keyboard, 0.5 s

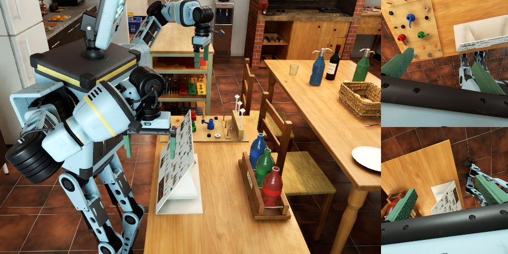R -101 496 701, 0 100 -1, -100 0 3, 110. L 59 458 1389, 0 100 0, -37 0 -93, 110. Base. Camera 941, 1 50 86, 100 -2 0

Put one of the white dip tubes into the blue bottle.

L> d35 r6 w41 k4 q7 l4 B 1 0 0.0
